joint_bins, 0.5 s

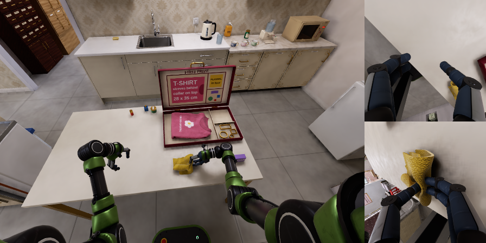R joints 12 16 53 78 -98 67, 519 -115 48, 0 67 -74, -1 -74 -67, 4, tips 0 -14 144, 12 7 143, -12 7 144. L joints 18 3 111 34 -90 129, 502 294 183, 0 0 -100, 76 -65 0, 59, tips 0 39 145, 12 -37 146, -12 -37 146. Torso joints 734. Base. Head -6 49. Camera 112 -8 937, 65 -7 -75, -10 -100 0

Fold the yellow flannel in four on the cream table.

128 129 124 128 128 126 0 128 128 128 128 128 128 128 128 128 128 128 128 128 128 128 120 128 128 128 128 128 128 128 128 128 128 128 128 128 128 128
